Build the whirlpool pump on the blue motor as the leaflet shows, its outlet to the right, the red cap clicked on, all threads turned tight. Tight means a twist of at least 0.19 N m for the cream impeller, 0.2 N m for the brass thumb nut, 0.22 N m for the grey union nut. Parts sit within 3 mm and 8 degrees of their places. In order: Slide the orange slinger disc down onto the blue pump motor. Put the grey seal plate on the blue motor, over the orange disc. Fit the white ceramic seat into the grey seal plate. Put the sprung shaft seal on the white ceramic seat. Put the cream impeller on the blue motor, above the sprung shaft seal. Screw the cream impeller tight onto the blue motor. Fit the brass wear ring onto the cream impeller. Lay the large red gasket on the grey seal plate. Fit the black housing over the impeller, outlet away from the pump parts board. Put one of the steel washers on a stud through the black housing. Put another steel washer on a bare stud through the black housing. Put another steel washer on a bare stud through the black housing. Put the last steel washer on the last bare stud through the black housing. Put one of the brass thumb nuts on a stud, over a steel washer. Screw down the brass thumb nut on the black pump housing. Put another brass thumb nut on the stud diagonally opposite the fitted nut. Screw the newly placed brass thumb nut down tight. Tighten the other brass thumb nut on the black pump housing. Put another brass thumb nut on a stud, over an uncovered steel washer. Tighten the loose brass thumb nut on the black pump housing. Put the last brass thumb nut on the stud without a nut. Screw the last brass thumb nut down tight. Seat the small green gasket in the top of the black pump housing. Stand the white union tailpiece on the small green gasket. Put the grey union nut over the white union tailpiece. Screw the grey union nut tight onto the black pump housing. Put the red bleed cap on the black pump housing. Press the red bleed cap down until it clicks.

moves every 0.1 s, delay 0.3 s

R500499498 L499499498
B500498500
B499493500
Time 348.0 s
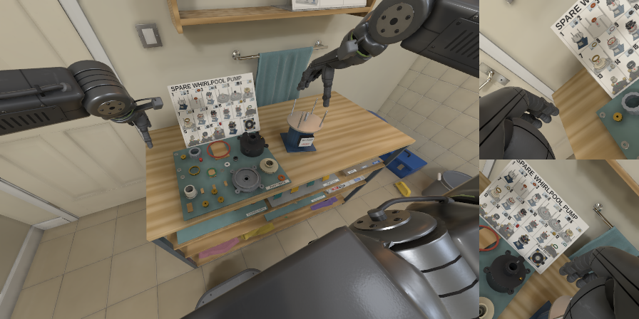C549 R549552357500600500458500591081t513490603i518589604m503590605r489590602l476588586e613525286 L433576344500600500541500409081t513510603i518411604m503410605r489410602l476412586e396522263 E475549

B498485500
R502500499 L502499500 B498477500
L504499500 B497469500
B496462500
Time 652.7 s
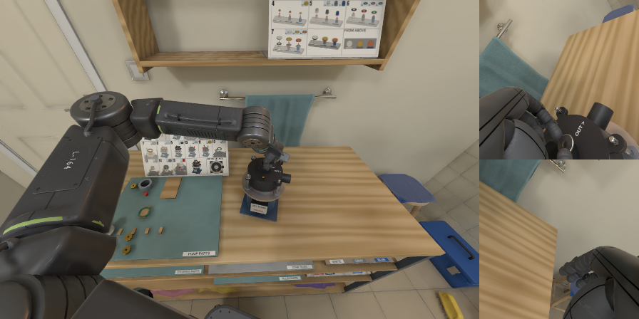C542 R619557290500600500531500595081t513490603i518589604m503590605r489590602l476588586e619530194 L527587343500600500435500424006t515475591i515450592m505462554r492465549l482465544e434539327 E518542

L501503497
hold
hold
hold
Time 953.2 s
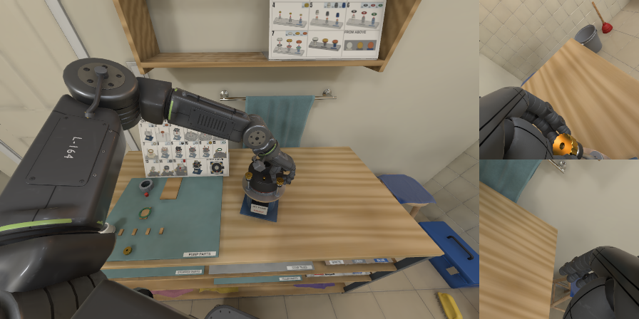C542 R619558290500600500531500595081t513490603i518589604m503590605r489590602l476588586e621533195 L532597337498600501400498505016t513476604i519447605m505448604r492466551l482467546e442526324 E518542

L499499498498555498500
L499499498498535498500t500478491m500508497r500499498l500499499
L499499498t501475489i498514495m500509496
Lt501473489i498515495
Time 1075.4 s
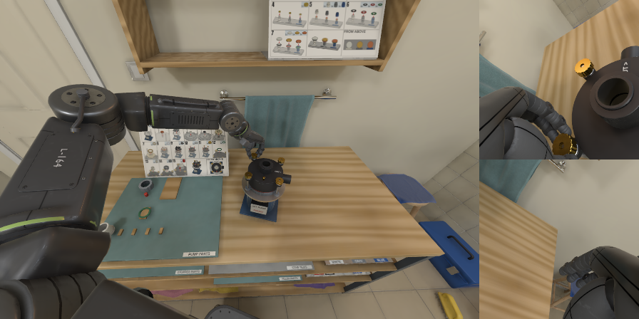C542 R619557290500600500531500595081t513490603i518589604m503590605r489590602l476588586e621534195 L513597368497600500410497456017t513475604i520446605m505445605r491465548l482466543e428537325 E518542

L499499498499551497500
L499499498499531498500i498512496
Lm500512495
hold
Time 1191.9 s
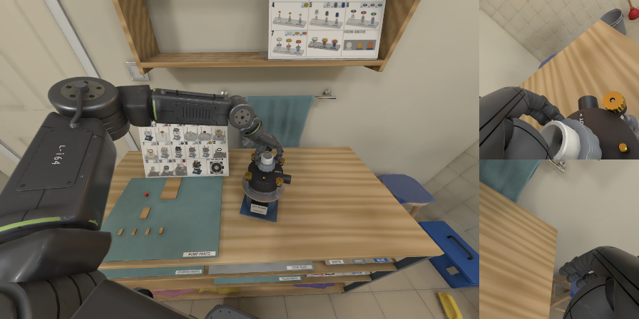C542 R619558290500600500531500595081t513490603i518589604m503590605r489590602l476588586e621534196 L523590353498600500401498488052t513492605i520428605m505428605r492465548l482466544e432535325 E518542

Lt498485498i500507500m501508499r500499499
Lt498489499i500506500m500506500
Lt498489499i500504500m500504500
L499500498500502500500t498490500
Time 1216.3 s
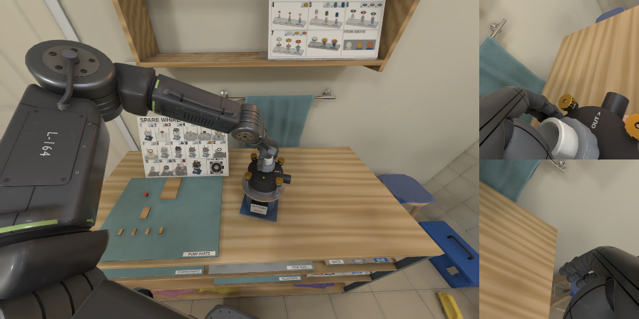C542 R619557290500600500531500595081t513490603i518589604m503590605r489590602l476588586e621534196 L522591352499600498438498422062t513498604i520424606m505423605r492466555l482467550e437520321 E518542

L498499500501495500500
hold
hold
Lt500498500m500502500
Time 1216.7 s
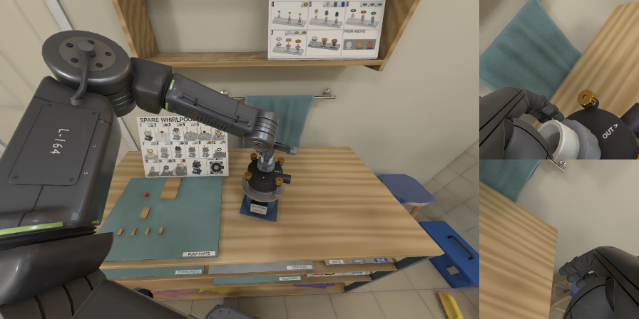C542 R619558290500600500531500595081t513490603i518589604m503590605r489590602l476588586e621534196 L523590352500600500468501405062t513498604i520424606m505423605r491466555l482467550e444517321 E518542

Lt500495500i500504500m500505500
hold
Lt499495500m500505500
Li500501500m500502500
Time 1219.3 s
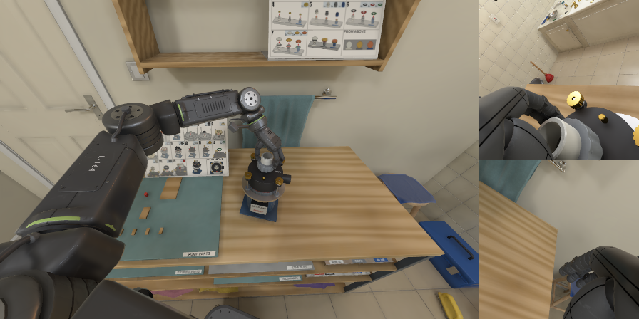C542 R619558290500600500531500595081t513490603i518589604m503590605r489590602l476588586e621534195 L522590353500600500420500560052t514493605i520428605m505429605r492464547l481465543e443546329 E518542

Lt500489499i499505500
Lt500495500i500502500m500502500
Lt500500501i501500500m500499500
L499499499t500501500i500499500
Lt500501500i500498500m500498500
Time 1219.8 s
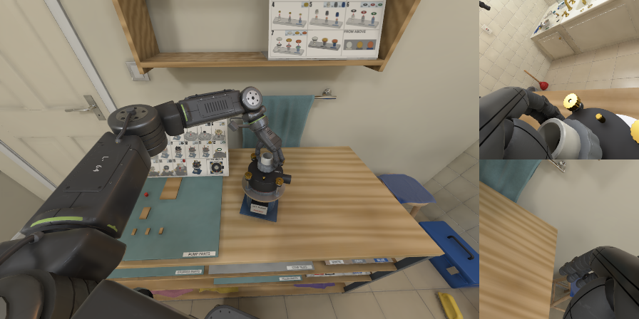C542 R619558290500600500531500595081t513490603i518589604m503590605r489590602l476588586e621534195 L523590352500600499423501564055t513495605i520428605m505427605r492464547l481465543e445547329 E518542

Lt500502500i500497500m500497500
Lt500503500i500496500m500496500
Lt500503500
L499500499500499500500r500502502l500500501
L498500499500489500500t500501500r500501503l501502504e492494499
L498500499500476500500t500499500r500502506l500501503
L498499499501459500500t500499500r500500504
L498499499501447500500r500500502l500500501
L498499499500438499500r500500502l501500501e467468488
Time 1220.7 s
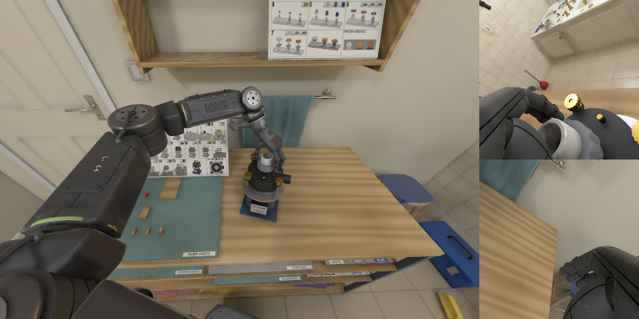C542 R619558290500600500531500595081t513490603i518589604m503590605r489590602l476588586e621534195 L523590352500600499422501562063t513499604i520423605m505423605r492465549l481466544e444547329 E518542

L499499499500435498500
L500498498500434498500l500500501
L500498497501434498500r500500502l500500501
L499498497501434498500l500500501e516454487
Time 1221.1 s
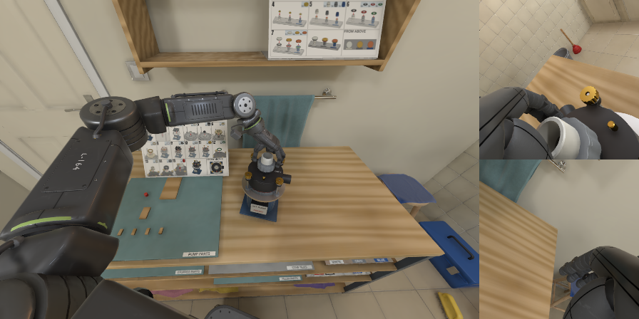C542 R619557290500600500531500595081t513490603i518589604m503590605r489590602l476588586e621534195 L523591353498600500402498518063t513498604i520423605m505423605r492465553l482467547e434541327 E518542

L499498498501434498500l500500501
L499498500501433498500l500500501
L500498501502434499500r500501501l500500501e543481497
L500498501503448499500
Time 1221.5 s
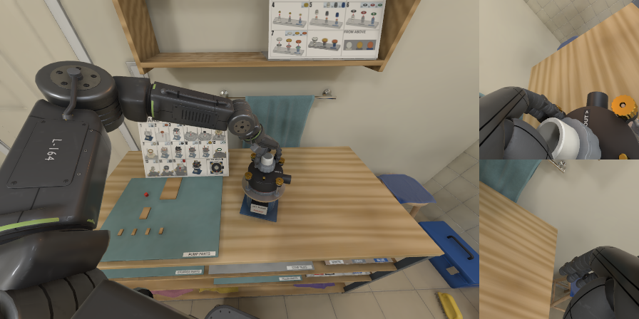C542 R619558290500600500531500595081t513490603i518589604m503590605r489590602l476588586e621534195 L523591352499600499413498450063t513498604i520423605m505423605r492466555l482467548e433525322 E518542

L500498500503467500500
Ll501500501
Ll501501501
hold
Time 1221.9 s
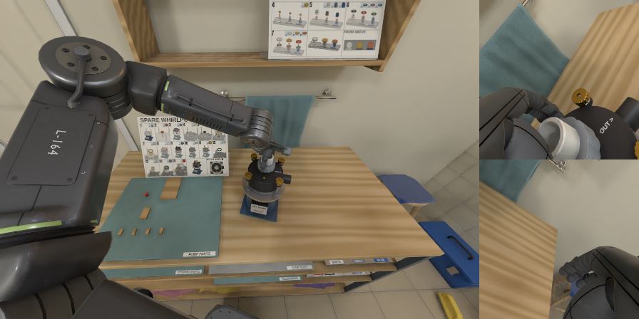C542 R619558290500600500531500595081t513490603i518589604m503590605r489590602l476588586e621534195 L523591352501600499463499407063t513498604i520423605m505423605r492466556l482467549e443518321 E518542

hold
Lt500498500i500502500m500502500
Lt500494500i500505500m500505500
hold
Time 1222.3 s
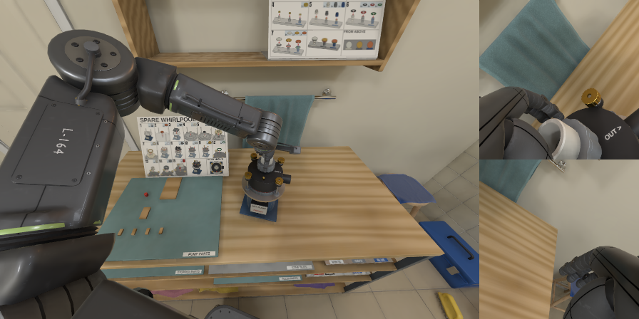C542 R619558290500600500531500595081t513490603i518589604m503590605r489590602l476588586e621534196 L523590353501600501476501403063t513498604i520423605m505423605r492467556l482467550e446517321 E518542

Lt500495500i500505500m500505500
Lt500491500r500500499
Lt501475497i499511499m500511498r500500498l500500498
L499499500500501500500t503461491i498518498m500518496r500500497
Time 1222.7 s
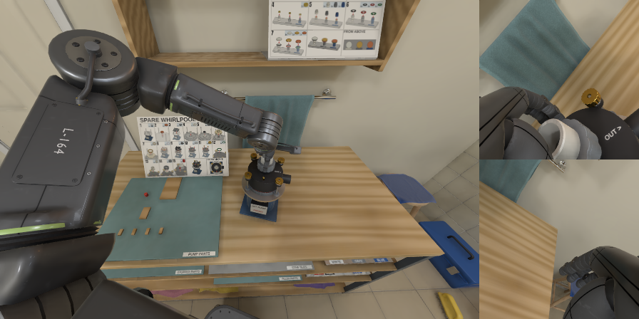C542 R619558290500600500531500595081t513490603i518589604m503590605r489590602l476588586e621534196 L523590353500600501476501403056t513495604i520427605m505427605r492467556l482467550e447517321 E518542

L499499500500510500500
L499500500500521500500t502465491i499518498m500518496r500500497l501500498
L498500500500533500500t501471494i499515499m500514497
L498500500500541500500t500478496i499511499m500511498r500500498l501500498e471511501
L498500500500546499500t499484498i499508500m500508499r500500498l500500498
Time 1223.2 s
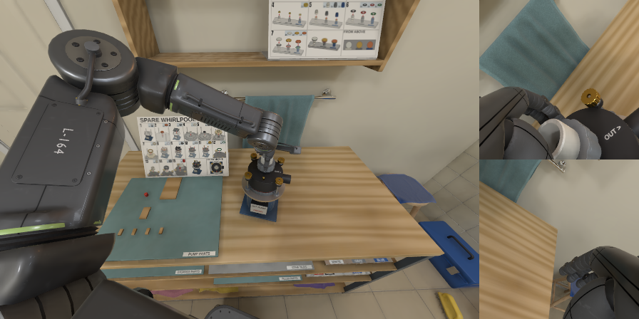C542 R619558290500600500531500595081t513490603i518589604m503590605r489590602l476588586e621534196 L523590353500600501475501403051t514492605i520429605m505428605r492467553l482467548e446517321 E518542

L499500500500548499500t498489499i499506500m500506499r500500498
L498500500500549499500t498491500i500504500m501504500r500500498l500500498
L499500500500550499500t498493500i500503500m501503500r500499498l500499499
L498500500500550499500t499492500i500504500m501504500r500499499
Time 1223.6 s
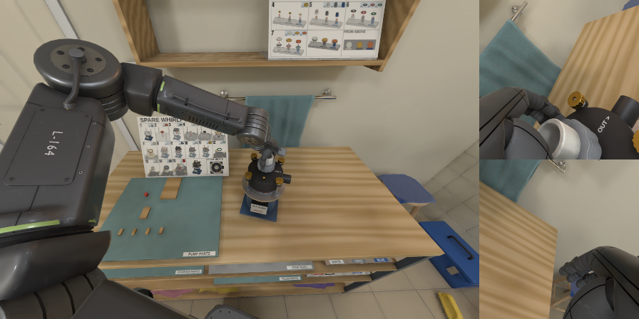C542 R619557290500600500531500595081t513490603i518589604m503590605r489590602l476588586e621534196 L523590353500600500441500419052t514493604i520428605m505428605r492467551l483467546e438520321 E518542

L499499500500550499500t499486499i499507500m500507499r500498500
L499499500500549499500t500476496i499512499m500512498l500499500e500540512
L499500499499549498500t501467493i499516498m500516497r499499499
L499500498499550499500t499470494m500514498l500499499
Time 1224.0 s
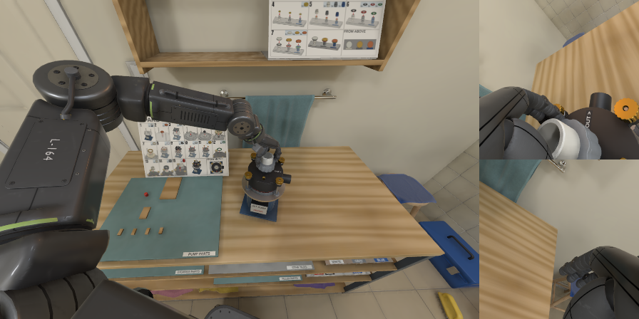C542 R619557290500600500531500595081t513490603i518589604m503590605r489590602l476588586e621534196 L523590352499600500409499459054t513494605i520428605m505428605r492466549l482467544e432528323 E518542

L499499498500493500500t495473495i500516499m501512498r499499498
Lt493473495i501515499
Lt489473495
hold
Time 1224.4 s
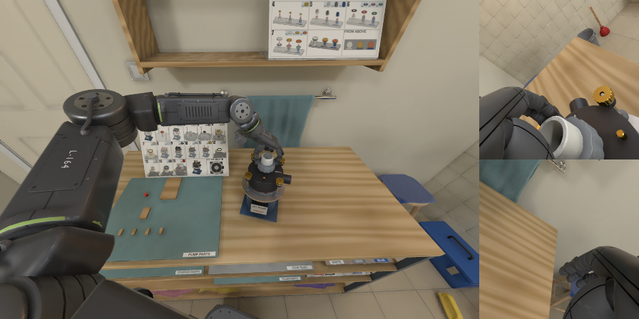C542 R619558290500600500531500595081t513490603i518589604m503590605r489590602l476588586e621534195 L523590353499600500400499508051t518492605i519427605m504430605r491465549l482466544e433539326 E518542

Lt499473495i498515499m501513497l500500499
Lt501478496i498512499m501512497
Lm501511498
L499500500500501500500
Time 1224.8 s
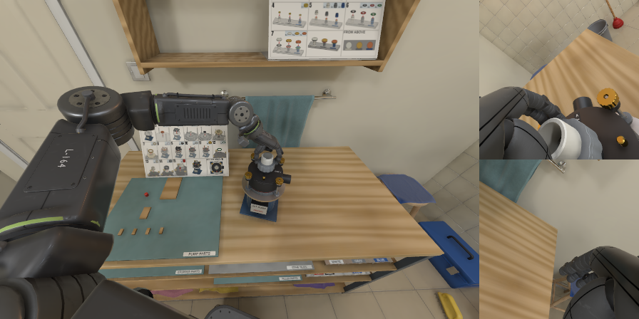C542 R619557290500600500531500595081t513490603i518589604m503590605r489590602l476588586e621534196 L523590353499600500400499490051t510492605i521428605m505429605r491464547l482465543e431537326 E518542

L499500500500505500500t501475496i498512499m500512498
L499500499500508500500t502473495i498513499m500513497
L499500499500511500500
L499500499500513500500
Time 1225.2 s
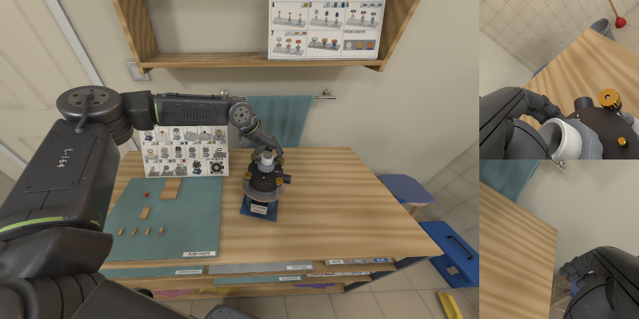C542 R619558290500600500531500595081t513490603i518589604m503590605r489590602l476588586e621534196 L523590353499600500401499490051t511493604i521429605m506429605r491464547l482465543e431536326 E518542

L499500499500514500500e507506503
L499500499500514500500
L499500498500514500500
L499500498500513500500t494474495m501511498
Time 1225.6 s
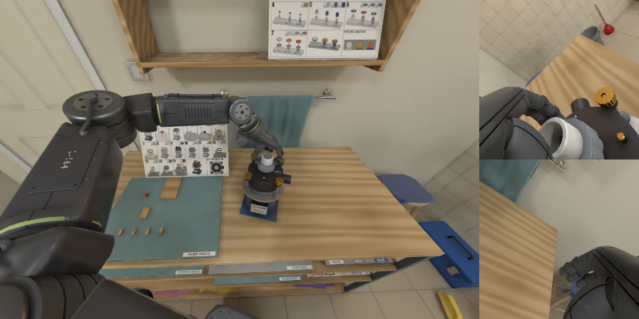C542 R619558290500600500531500595081t513490603i518589604m503590605r489590602l476588586e621534195 L523590353500600500400500500051t515492605i520429605m505430605r491464547l482465543e432539326 E518542

L499499499500498500500
Lt491474495
hold
Lt491474495m502510498
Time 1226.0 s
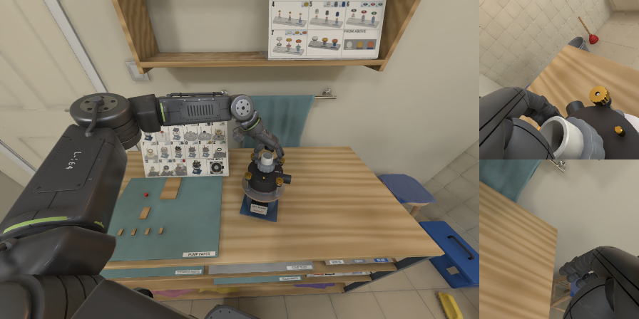C542 R619557290500600500531500595081t513490603i518589604m503590605r489590602l476588586e621534195 L523590353500600500401500513051t518492604i519428605m503430605r491464547l482465543e433540326 E518542

hold
Lt495482498i500510500m501508499
Lt498495500i500503500m500502500
Lt501500500i500499500m500499500
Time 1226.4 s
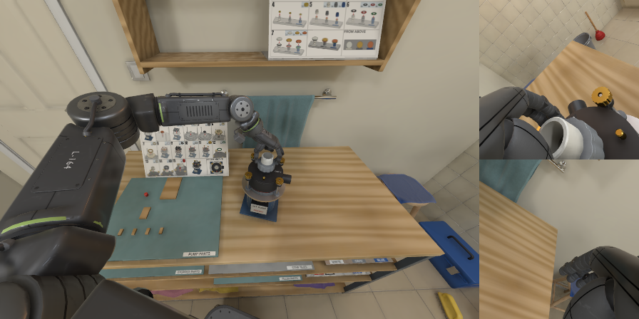C542 R619557290500600500531500595081t513490603i518589604m503590605r489590602l476588586e621534195 L523590353500600500400500506051t515492604i520428605m504430605r491464547l482465543e433539326 E518542

Lt501501500i500498500m500499500
Lt500501500i500498500m500498500
Lt499502500i500497500m500497500
Lt499507500i500494500m500493500r500500501l500500501
Lt498508500i500493500m501492500l500501503
Lt498505500i500496500m502495500r500502505l501501505
Lr500501503l500501504
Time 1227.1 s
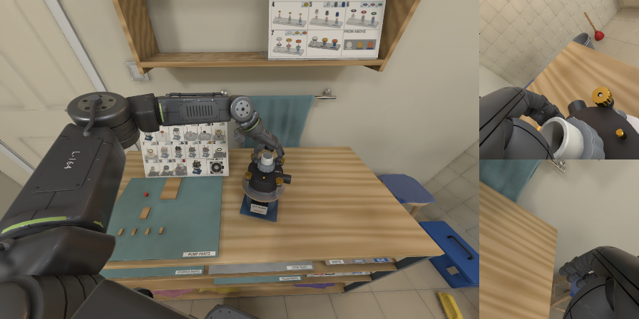C542 R619557290500600500531500595081t513490603i518589604m503590605r489590602l476588586e621534195 L523590353500600500400500507058t516496605i520425605m503427605r491464547l482465543e433539326 E518542

Lt498499500i500501500r501502504l500500502
Lt499499500r501501503l500500501
Ll501500501
Lr500500503l501501503
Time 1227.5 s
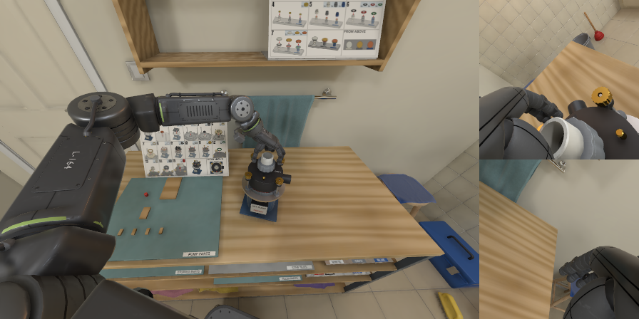C542 R619557290500600500531500595081t513490603i518589604m503590605r489590602l476588586e621534195 L523590353500600500400500507069t514502605i520420605m505421606r491466551l482466547e433539326 E518542

L499498499
L498490499
L498482499
L498474499
L499471499
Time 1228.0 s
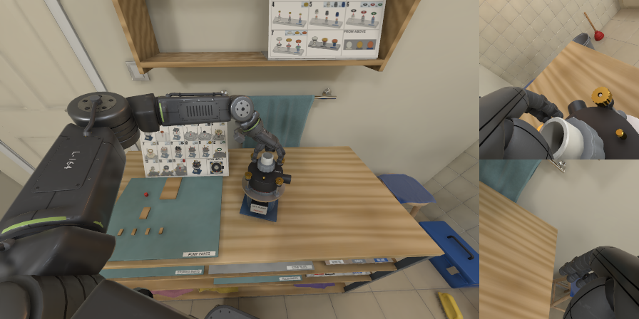C542 R619557290500600500531500595081t513490603i518589604m503590605r489590602l476588586e621534195 L523590353500600500400500507068t513501605i520420605m505421606r492467555l482467550e433539326 E518542

L499478499
L499487499
hold
hold
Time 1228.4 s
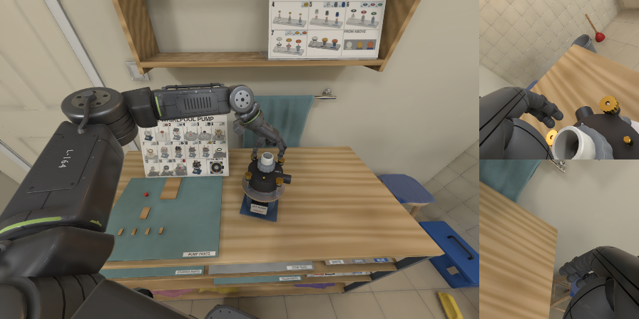C542 R619557290500600500531500595081t513490603i518589604m503590605r489590602l476588586e621534195 L523583353500600500400500507068t513501605i520420605m505421606r492467556l482467550e432537326 E518542

hold
L498497499
L494487502t500494500i500506500m500506500e499493498
L486478507500499501500t500489500i500512500m500511500
L470479517501497502500t500489500i500512500m500512500
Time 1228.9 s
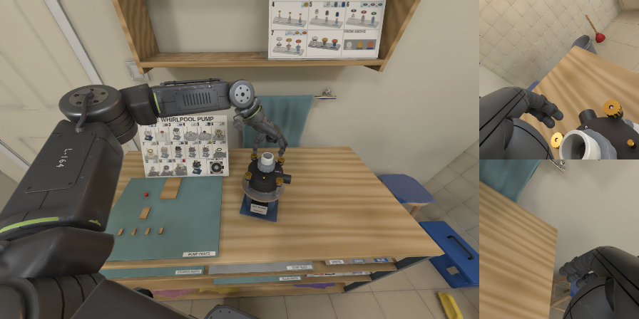C542 R619557290500600500531500595081t513490603i518589604m503590605r489590602l476588586e621534195 L523581353500600500400500507068t513501605i520420605m505421606r492467556l482467550e432536326 E518542

L455488525501495504500t500489500i500512500m500512500
L442498530501494505500t500490500i500511500m500511500e473503492
L436504532501493505500t500490500i500505500m500506500e470504490
L433508530501491505500t500497500i500504500m500504500e468504488
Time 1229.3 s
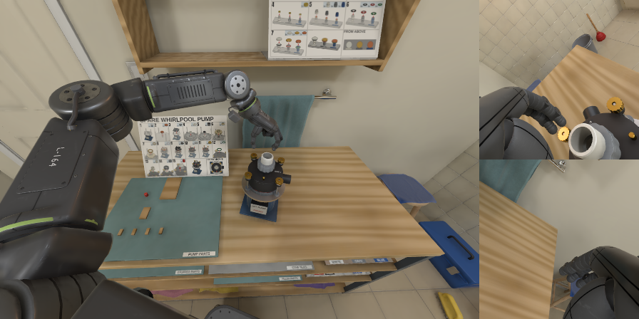C542 R619558290500600500531500595081t513490603i518589604m503590605r489590602l476588586e621534195 L518576356499600500400499505047t513491605i520432605m505431606r492467556l482467550e431534325 E518542

L431511527502490506500t500497500
L430514523502488506500t500497499i500504499m500504499
L430517520502487506500t500488498i499507499m500507498r500500498l500500498
L430520516502486506500t500499500i500501500m500500499r499500500l500499500e465510481
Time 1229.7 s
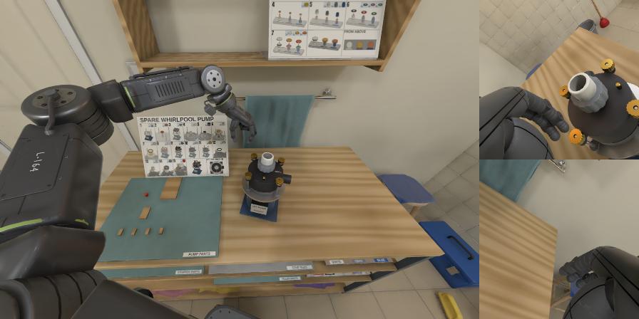C542 R619558290500600500531500595081t513490603i518589604m503590605r489590602l476588586e621534195 L499577366494600501400494498031t513482605i520439605m505440606r492467556l482467550e422535322 E518542

L430522513503484505500i500498500m500498500l500500501e465509479
L430524510504483505500m500496501r500500501l500500501
L430525507504481505500i500498500
L431527503504479505500
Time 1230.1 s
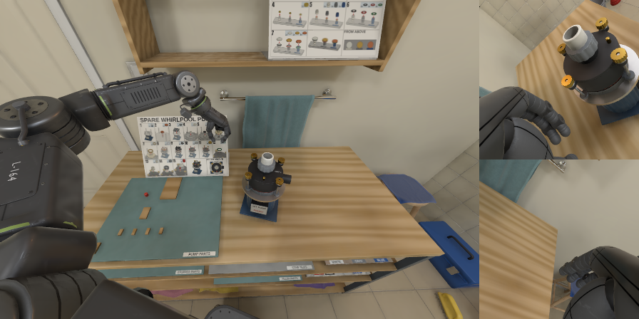C542 R619558290500600500531500595081t513490603i518589604m503590605r489590602l476588586e621534195 L478582372488599502402488484020t513477604i519444605m505443604r492467555l482467549e411538317 E518542

L432529501505477505500
L434530498505476505500
L437531495506476505500
L440531493506476504500
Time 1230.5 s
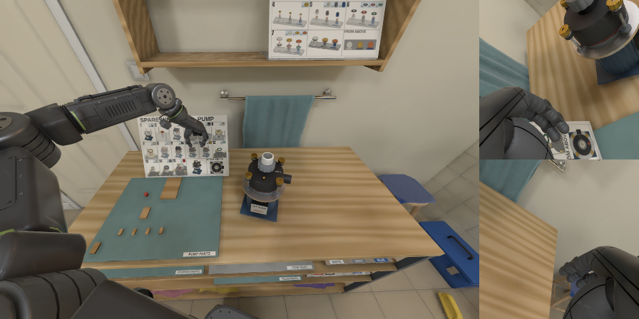C542 R619557290500600500531500595081t513490603i518589604m503590605r489590602l476588586e621534196 L456590375483598503408485464027t513480605i520441605m505441605r492467556l482467550e400542309 E518542

L444532491507476504500
L446532490507476504500
L448532488507476504500
L450532487507476503500
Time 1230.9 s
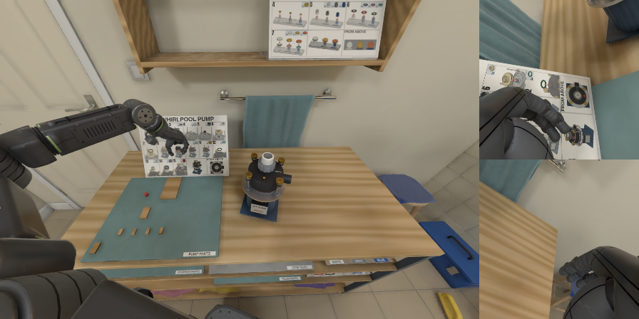C542 R619557290500600500531500595081t513490603i518589604m503590605r489590602l476588586e621534196 L437600374477597503421484440027t513480605i520441605m505441605r492467556l482467550e390547299 E518542

L452532485508476503500
L454533484508476503500
L455533483508476503500
L457534482508476502500
